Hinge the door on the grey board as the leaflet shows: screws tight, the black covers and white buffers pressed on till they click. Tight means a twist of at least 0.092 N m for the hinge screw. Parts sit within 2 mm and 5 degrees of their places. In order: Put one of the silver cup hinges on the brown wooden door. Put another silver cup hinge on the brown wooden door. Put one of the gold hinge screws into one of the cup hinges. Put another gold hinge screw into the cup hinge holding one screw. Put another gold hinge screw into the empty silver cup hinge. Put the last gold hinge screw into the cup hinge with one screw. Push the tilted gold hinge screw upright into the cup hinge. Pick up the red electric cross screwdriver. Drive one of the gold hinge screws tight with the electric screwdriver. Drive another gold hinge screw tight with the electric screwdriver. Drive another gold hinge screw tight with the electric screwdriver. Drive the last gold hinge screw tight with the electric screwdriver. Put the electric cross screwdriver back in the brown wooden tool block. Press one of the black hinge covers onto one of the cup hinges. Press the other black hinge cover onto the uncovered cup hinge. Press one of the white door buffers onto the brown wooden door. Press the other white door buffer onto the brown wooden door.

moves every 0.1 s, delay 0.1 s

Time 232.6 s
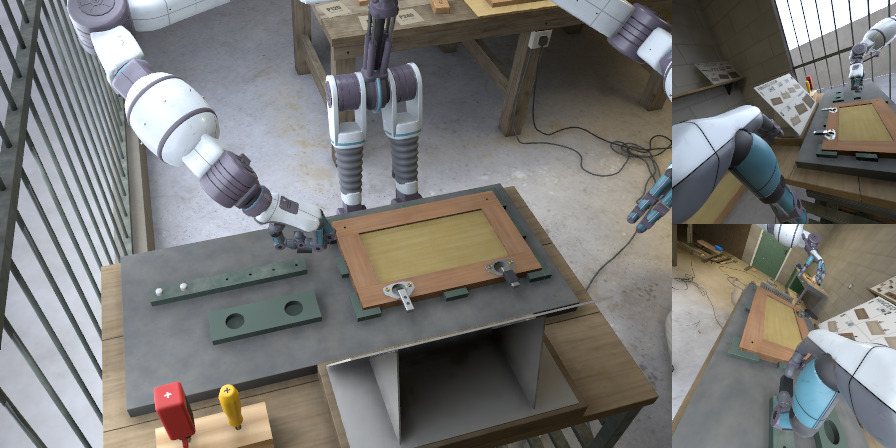C547 R488754466508600500598492485014t525533633i526581635m508554586e382662539 L657726469458590493559533574119t521514652i530370654m506370654e690702599

R538500503499517500500
R537500504499516500500
R535500503499516499500
R534500503499515499500
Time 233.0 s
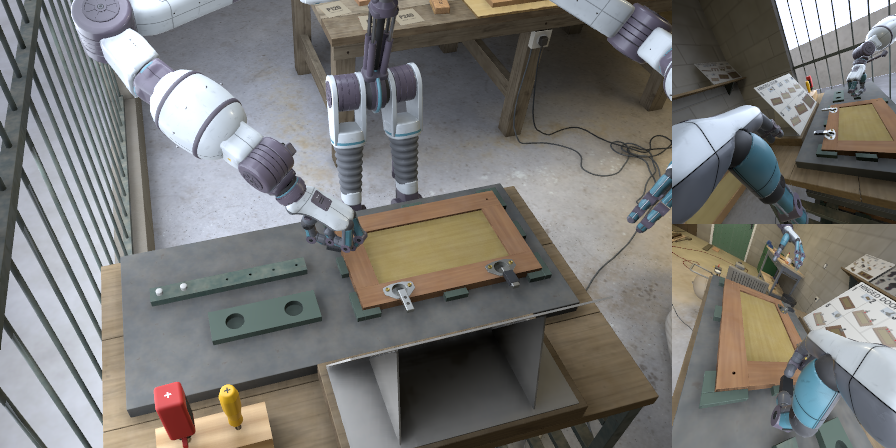C547 R504754467507600497592492461014t525533633i526581635m508554586e386662534 L657726468458590493559533574119t521514652i530370654m506370654e690702599

R534500503499515500500e511517487
R536500503499516500500e513525487
R537501503499518499500e517525484
R538499502499518499500
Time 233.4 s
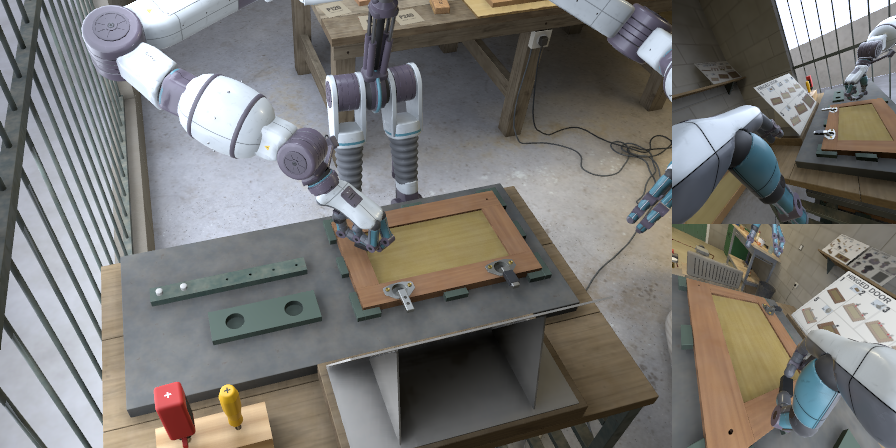C547 R519754468507600496579492440014t525533633i526581635m508554586e392671527 L657726468458590493559533574119t521514652i530370654m506370654e690702599

R538500502499518500500
R537502502499517500500
R535505502498516500500
R526511502499512500500
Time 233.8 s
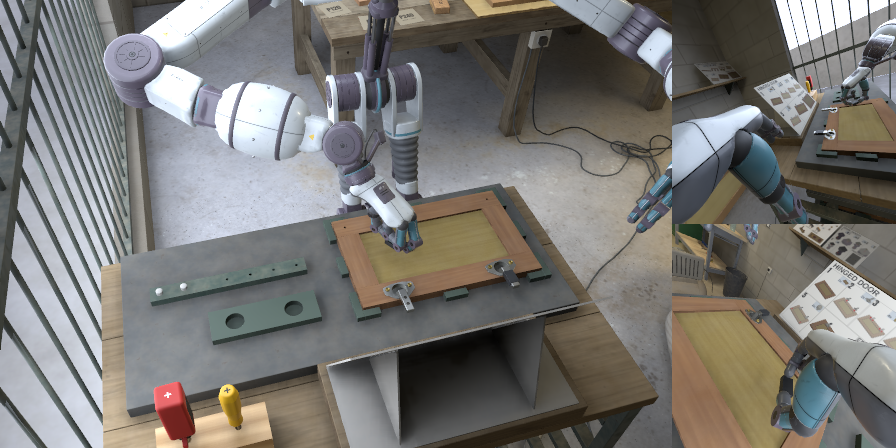C547 R535755469506600494562492422014t525533633i526581635m508554586e404682518 L657726468458590493559533574119t521514652i530370654m506370654e690702599

R513517501499506501500e516515491
R503519500e507509497
R500514500499500500500e503506500
R500509501
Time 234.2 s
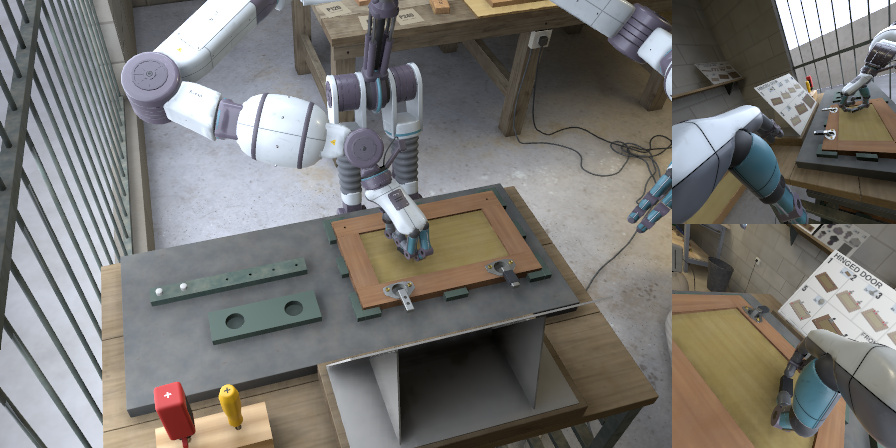C547 R538762469505600493558492419014t525533633i526581635m508554586e408686516 L657726468458590493559533574119t521514652i530370654m506370654e690702599

hold
hold
hold
hold
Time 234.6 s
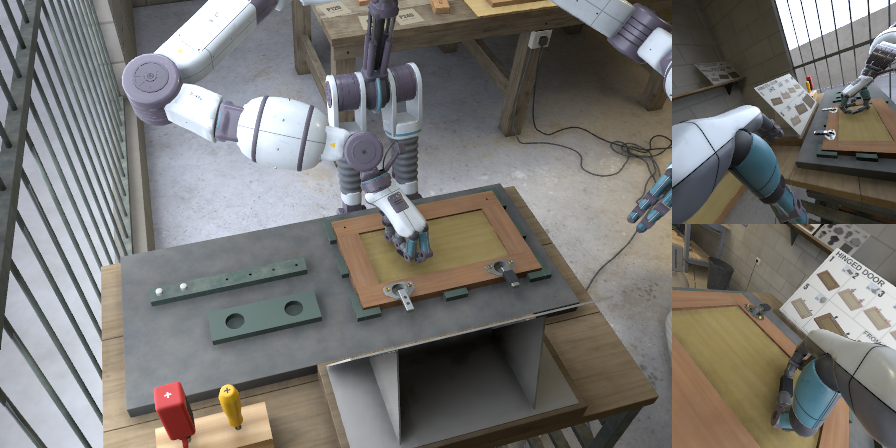C547 R538763469505600493558491419014t525533633i526581635m508554586e408687516 L657726469458590493559533574119t521514652i530370654m506370654e690702599

Rt500501500i500498499
Rt499500500i500499500
Rt500499500i500501500
Ri500501500
Rt500498500i500501500
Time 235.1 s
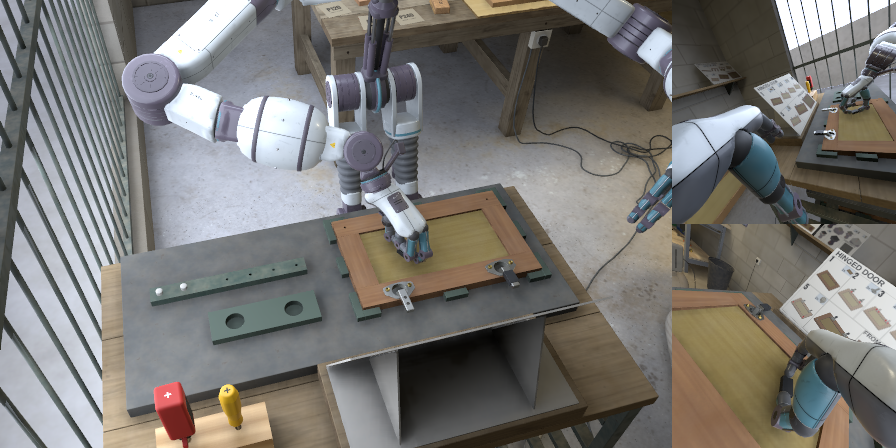C547 R538763469505600493558491419015t524532633i526582636m508554586e408687516 L657726469458590493559533574119t521514652i530370654m506370654e690702599

Rt500498500i500501500
Rt500494501i499506499
Rt500495500m500500503
Rt500498500m500500505
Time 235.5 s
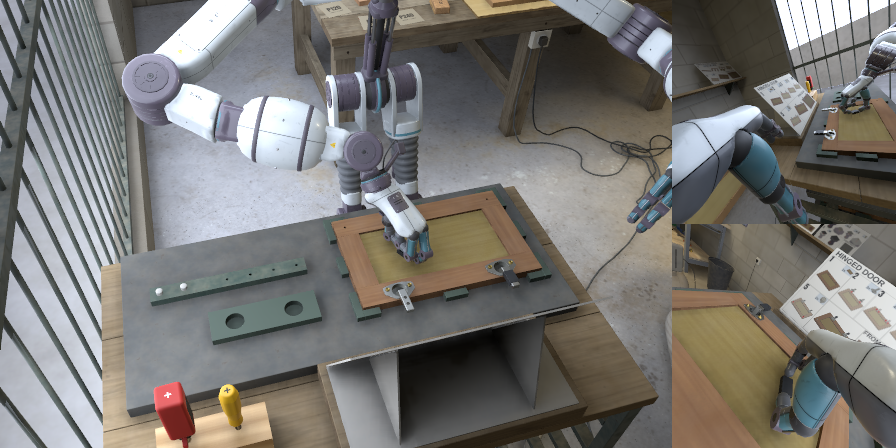C547 R538763469505600493558491419021t524528633i526586635m508554586e408687516 L657726468458590493559533574119t521514652i530370654m506370654e690702599

Rm500500506
hold
R500498500
R500494500m500500501
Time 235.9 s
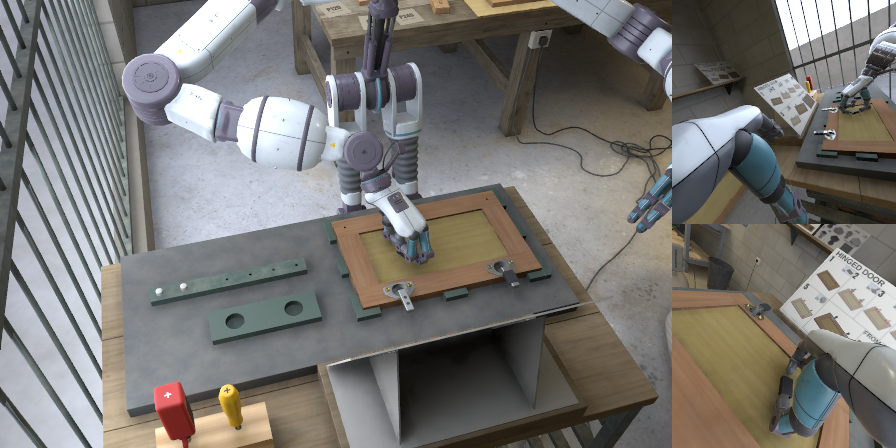C547 R538762469505600493558491419023t524527633i525589635m508554592e408687516 L657726468458590493559533574119t521514652i530370654m506370654e690702599

R500490500
R500492500500499500500t500504500i500497500
R500496499500496500500t500505500i501496500
R500498499500492500500i501496500
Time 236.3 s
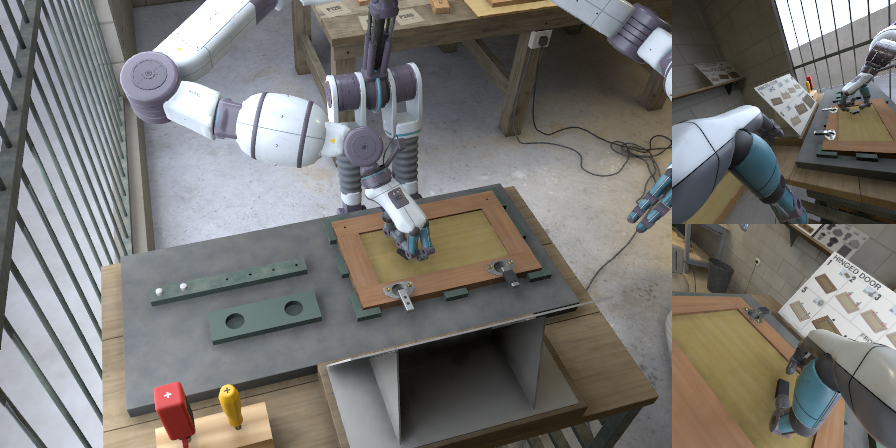C547 R538759469505600493559491420021t524529633i525587635m508554592e408685516 L657726469458590493559533574119t521514652i530370654m506370654e690702599

R501498498500489500500t500503500i501496500
R501499498500486500500i500498500
R501499498501484500500t500498500i499500500
R500498498501482500500t500499500i500498500m500500498
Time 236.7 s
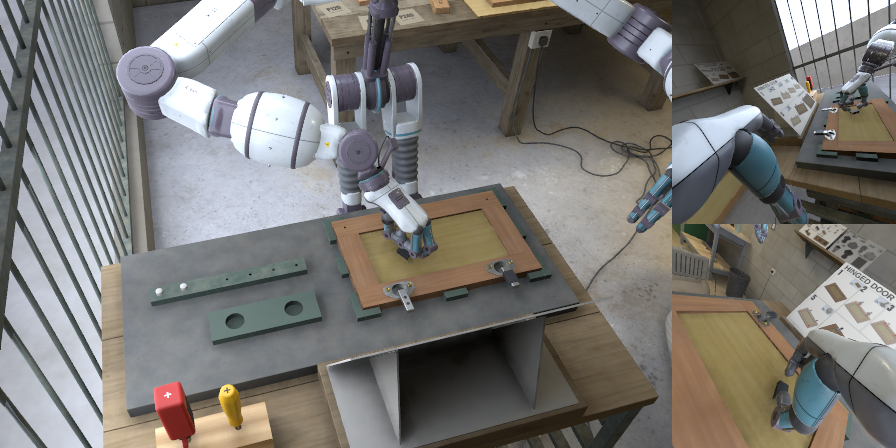C547 R539759469506600494573491432015t525533633i526583635m508554592e406681515 L657726468458590493559533574119t521514652i530370654m506370654e690702599

R501498498500482500500i500500501m500500501e499481495
R501498497500482500500i500499500m500500501
R501497498501482500500t500502499i500499499m500500499
R501498498501482500500t500502500i499500500m500501500
